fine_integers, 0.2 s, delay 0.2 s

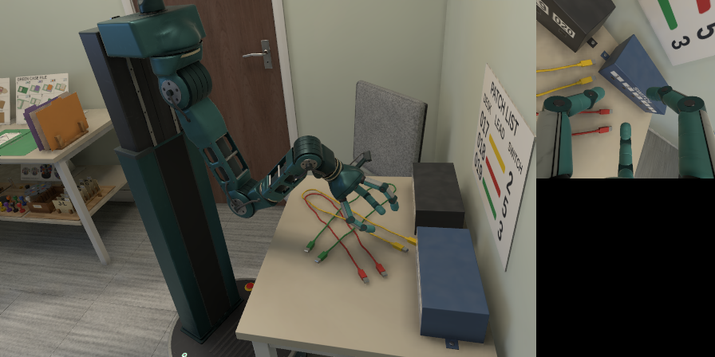R 546 119 145, 75 7 -66, 40 -83 38, 70, tips 0 -44 153, 37 22 152, -37 21 152. Base. Camera 868 -619 744, -58 64 -50, 79 60 -14
54574,11863,14519,25801,8162,12050,6977,0,-4356,15269,3725,2151,15232,-3722,2149,15233,0,0,0

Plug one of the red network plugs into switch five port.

54569,11862,12806,25805,8165,12045,7007,0,-4340,15267,3770,2134,15291,-3766,2132,15292,0,0,0
